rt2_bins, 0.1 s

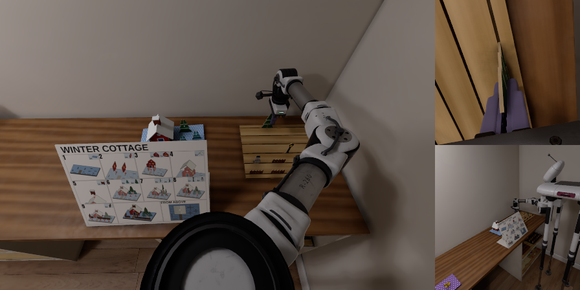R 849 -257 56, -1 0 -100, 100 2 -1, 2. Base. Head 0 53. Camera 245 0 667, 61 0 -80, 0 -100 0

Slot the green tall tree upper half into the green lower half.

0 127 137 136 128 128 139 255 128 128 128 128 128
